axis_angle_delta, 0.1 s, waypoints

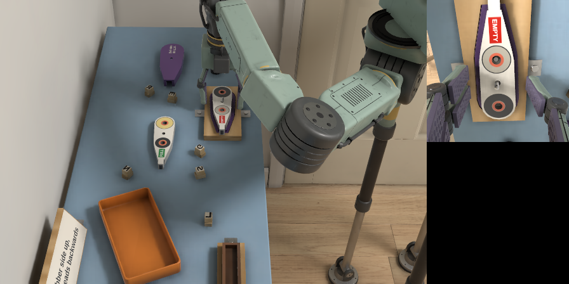R 536 -149 45, -1 0 -100, 94 -34 0, 66. Camera 858 862 914, -21 -70 -69, -96 28 0

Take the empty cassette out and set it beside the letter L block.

position: 0.0 0.0 -0.5; rotation: 0.32 -0.40 -0.86 0.5
